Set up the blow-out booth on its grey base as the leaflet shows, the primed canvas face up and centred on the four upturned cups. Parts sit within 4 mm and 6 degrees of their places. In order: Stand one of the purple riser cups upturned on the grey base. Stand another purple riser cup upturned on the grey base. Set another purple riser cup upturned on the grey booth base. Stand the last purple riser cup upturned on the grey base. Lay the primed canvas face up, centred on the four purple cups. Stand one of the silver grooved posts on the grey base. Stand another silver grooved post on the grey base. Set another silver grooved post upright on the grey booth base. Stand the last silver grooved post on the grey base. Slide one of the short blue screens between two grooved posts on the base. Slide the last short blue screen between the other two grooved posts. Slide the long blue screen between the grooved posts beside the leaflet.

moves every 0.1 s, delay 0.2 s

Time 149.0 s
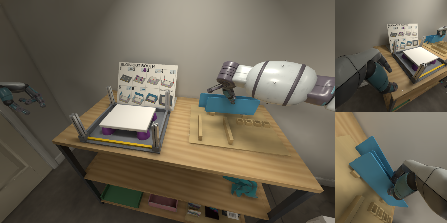C536 R594595413552585495514497599000t522549652i530569654m506569654e641541304 L348586377553583480464500407025t522474654i522410655m509446593e355571268 E491536

R473454487499498499500
R467454489500497500500
R461465489499495500500
R455468493499492500500e483484514
R450475496499489500500
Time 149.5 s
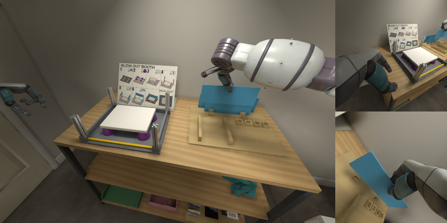C536 R578574407552585498509497600000t522549652i530569654m506568654e637535308 L347587377553583480464500407025t522474654i522410655m509446593e355571268 E491536

R447481497500488500500
R446484498500487500500e477492517
R446485498500487500500e477491516
R446485498500486500500e477491515
R446486498500486501500e476491515
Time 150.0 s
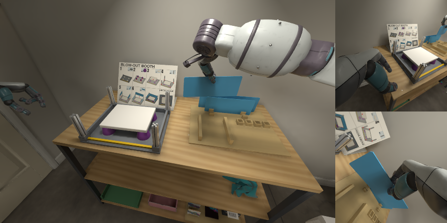C536 R551562405552585509487497599000t522549652i530569654m506568654e625528316 L348586377553583480464500407025t522474654i522410655m509446593e355571268 E491536

R446488497500487501500e475492515
R446491497500487501500i499496498e474496514
R445493498500486501500e474497514
R445496499500486500500e472497514
R445497498500486500500e470498514
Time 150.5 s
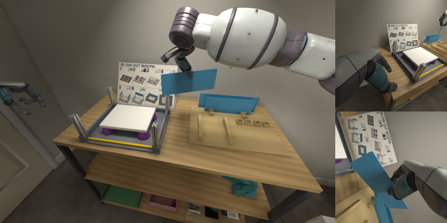C536 R519557405547585523461497592000t522549652i529569653m506569654e612525324 L347586377553583480464500407025t522474654i522410655m509446593e355571268 E491536

R445498498500486501500e470498513
R445500498500486501500
R446500498500486501500
R446500498500486501500e471501510
R446500498501486501500e470499509
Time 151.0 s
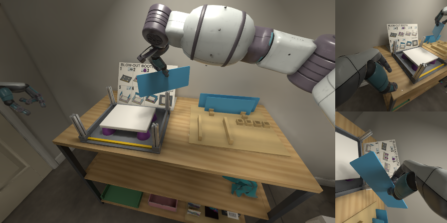C536 R492556404541586532441498581000t521549652i529569653m506568654e595524332 L348586377552583480464500407025t522474654i522410655m509446593e355571268 E491536

R445500498501485500500e467501509
R445501498500485500500e467502508
R445500499500486501500e467503507
R446501499500486501500e466503506
R446501499500486501500e466505505
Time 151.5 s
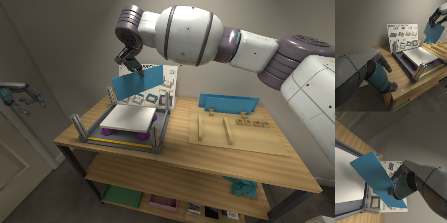C536 R463556404531586541422498563000t521549652i529569653m506568654e577524336 L347586377552583480464500407025t522474654i522410655m509446593e355571268 E491536

R445499499501486501500e463503504
R446502498501486501500e463504503
R446499499501485501500
R446500499500485501500
R446501499500486501500
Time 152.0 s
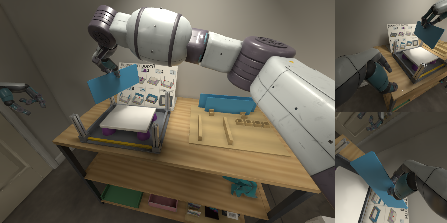C536 R431556403518586548408497539000t521549652i529569653m506568654e556526338 L347586377552583480464500407025t522474654i522410655m509446593e355571268 E491536

R446501500501486500500e456505497
R448503500501486500500e458505495
R457510499501489501500e467507495
R469516500500492501500
R484517501500495501500
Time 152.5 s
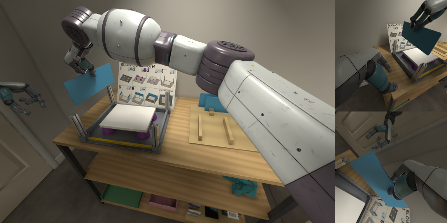C536 R404559403506586551401497517000t521549652i529569653m506568654e534529337 L348587377553583480464500407025t522474654i522410655m509446593e355571268 E491536

R494514501
R499505501
hold
R500500499t499505499
hold
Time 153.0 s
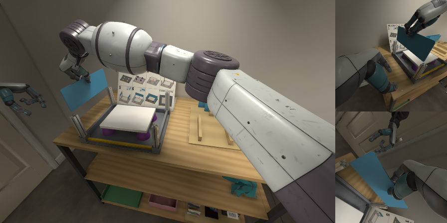C536 R401564403504586551401497514000t521549652i529569653m506568654e530533336 L347587377553583480464500407025t522474654i522410655m509446593e355571268 E491536

R500501500500499500500
R500502501501498500500
R501505501501497500500
R501507501500497501500
R501507501500498501500
